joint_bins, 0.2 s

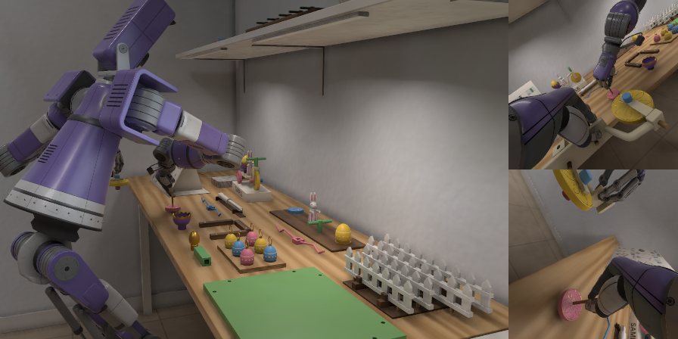R joints 90 11 -96 110 25 -63 24, 400 157 74, 41 -7 -91, 20 98 1, 0, tips 15 38 124, 16 54 125, 6 45 63, -10 43 56. L joints -18 38 56 131 94 -78 -41, 276 356 148, 9 -13 -99, -78 61 -15, 2, tips 16 -39 124, 21 -58 127, 4 -55 125, -12 -52 121. Torso joints 431. Base. Camera -693 -1308 476, 72 68 -17, 69 -73 0

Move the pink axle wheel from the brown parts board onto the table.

126 129 128 128 124 131 129 0 128 128 128 128 128 128 128 128 128 128 128 128 128 128 128 128 128 128 128 0 128 128 128 128 128 128 128 128 128 128 128 128 128 128 128 128
